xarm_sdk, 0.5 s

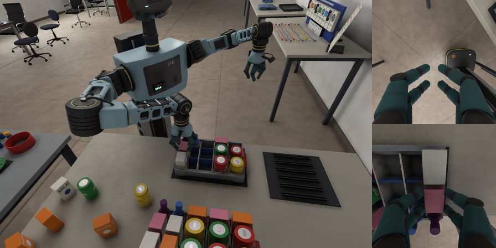R 350 -97 92, -1 -1 -100, -76 -65 1, 30, tips 19 -23 130, 19 24 131, -19 24 131, -19 -23 130. L 332 402 230, 0 0 -100, -10 -100 0, 14, tips 18 15 131, 19 -15 131, -19 -16 131, -19 15 131. Base. Camera 810 -420 703, -60 45 -66, 64 76 -6
right.set_servo_cartesian([350.5, -97.3, 91.9, 179.2, -0.4, -49.4])
right.set_gripper_position(231)
right.move_thumb(18.5, -22.6, 130.1)
right.move_index(18.6, 23.9, 131.0)
right.move_middle(-18.6, 23.8, 130.7)
right.move_ring(-18.6, -22.9, 130.5)
left.set_servo_cartesian([332.0, 402.4, 229.6, 180.0, 0.1, -5.6])
left.set_gripper_position(106)
left.move_thumb(18.2, 14.7, 131.4)
left.move_index(18.6, -15.3, 130.8)
left.move_middle(-18.6, -15.6, 131.2)
left.move_ring(-18.6, 15.2, 130.6)
base.move(0.0, 0.0, 0.0)

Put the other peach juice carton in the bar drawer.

right.set_servo_cartesian([350.3, -98.1, 91.7, 179.2, -0.4, -49.4])
right.set_gripper_position(308)
right.move_thumb(18.5, -28.0, 130.5)
right.move_index(18.6, 30.2, 131.4)
right.move_middle(-18.6, 30.1, 131.2)
right.move_ring(-18.6, -29.1, 130.9)
left.set_servo_cartesian([331.9, 402.5, 229.7, 180.0, 0.1, -5.6])
left.move_index(18.6, -15.1, 130.7)
left.move_middle(-18.6, -15.3, 131.2)
left.move_ring(-18.6, 15.1, 130.6)
base.move(0.1, 0.0, 0.0)
